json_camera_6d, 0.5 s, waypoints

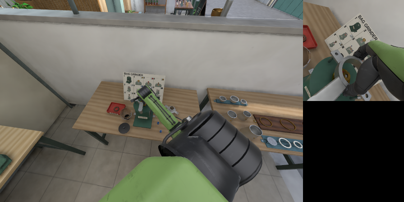R -73 -15 793, 8 55 83, -34 -77 54, 74, tips 14 3 124, 25 92 125, 7 93 125, -11 43 56. Base. Head -40 53. Camera 893, 0 -60 -80
{"arm": {"position": [-0.073, -0.015, 0.793], "rotation": [-0.935, 0.332, -0.125, -0.344, -0.766, 0.543], "gripper": 0.074, "thumb": [0.014, 0.003, 0.124], "index": [0.025, 0.092, 0.125], "middle": [0.007, 0.093, 0.125], "ring": [-0.011, 0.043, 0.056]}, "base": [0.000, 0.000, 0.000], "head": [-0.699, 0.929]}

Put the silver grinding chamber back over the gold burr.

{"arm": {"position": [-0.075, -0.010, 0.797], "rotation": [-0.947, 0.292, -0.134, -0.316, -0.776, 0.546], "gripper": 0.060, "thumb": [0.019, 0.059, 0.109], "index": [0.022, 0.062, 0.123], "middle": [0.006, 0.066, 0.120], "ring": [-0.010, 0.042, 0.056]}, "base": [0.000, 0.000, 0.000], "head": [-0.696, 0.929]}
